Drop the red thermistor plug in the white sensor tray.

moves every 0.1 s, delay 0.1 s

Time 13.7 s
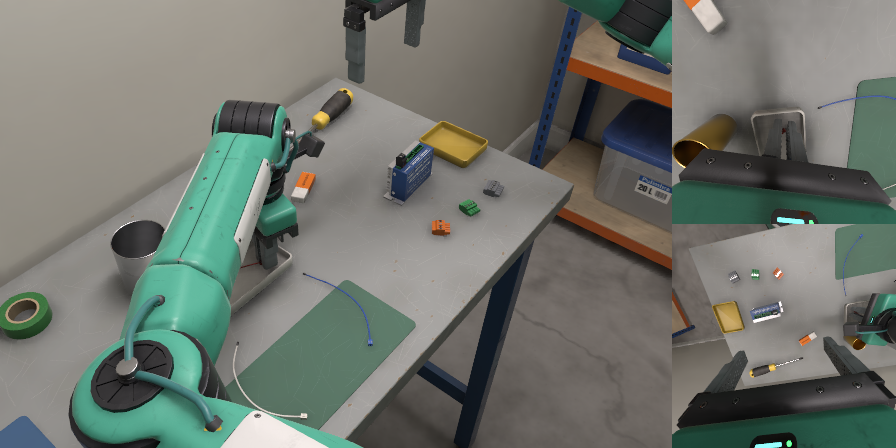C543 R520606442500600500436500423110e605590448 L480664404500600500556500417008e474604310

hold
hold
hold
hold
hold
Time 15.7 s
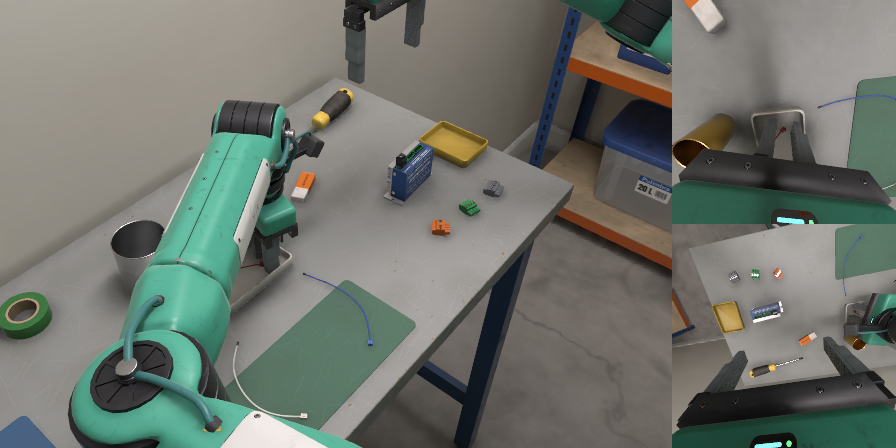C543 R520606442500600500436500423110e605590448 L480664404500600500556500417013e474604310

L501496499
L501491499
L500484499
L500476499
L498468495
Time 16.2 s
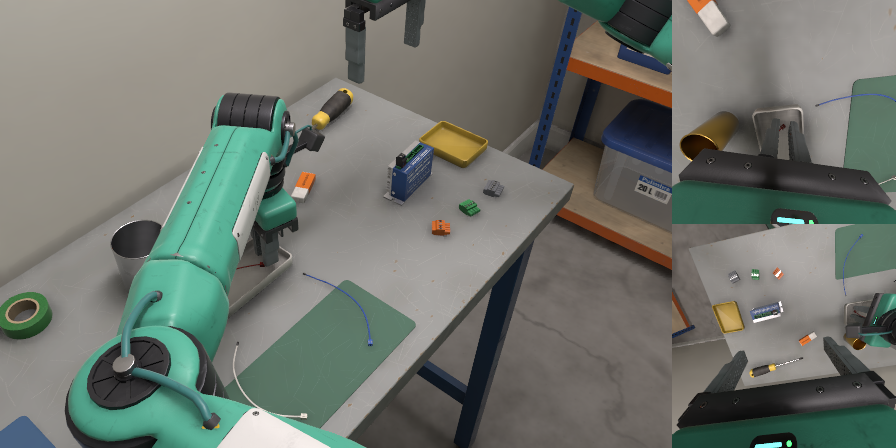C543 R520606442500600500436500423110e605590448 L480659404500600500556500417014e474601310

L493462487
L488462478
L484466470
L481470465
L480472465
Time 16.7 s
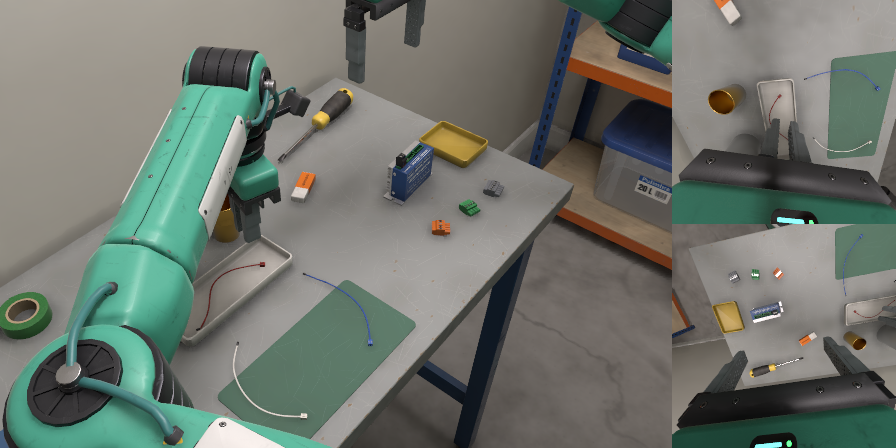C543 R520606442500600500436500423110e605590448 L474640393500600501556501417014e466592298

L481472467
L483475469
L487480475
L491486483
L495492490
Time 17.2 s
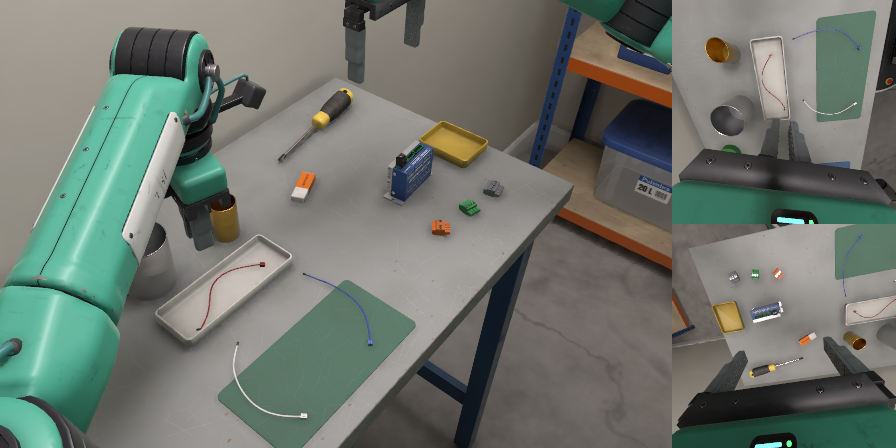C543 R520606442500600501436500423110e605590448 L465627378500600501556501417014e461587285

hold
hold
L501499499
hold
hold
